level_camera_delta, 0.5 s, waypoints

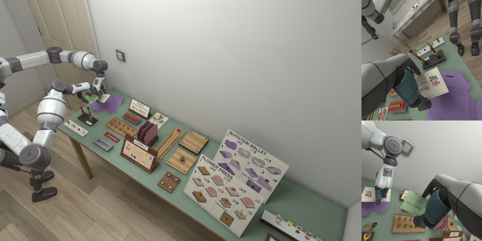R -568 1154 1276, 30 94 15, 77 -33 55, 43, tips 21 14 153, 21 101 155, 8 54 88. L -580 1332 1479, 17 98 4, 31 -9 95, 58, tips 21 -4 153, 21 -111 154, 9 -54 88. Base. Camera 1466, 3 73 68, 100 -4 0

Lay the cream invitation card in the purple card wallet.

R500500500500500500496t500502500i500497500m500500500 L512562537510549526485t500497500i500503500m500500500 B500500500
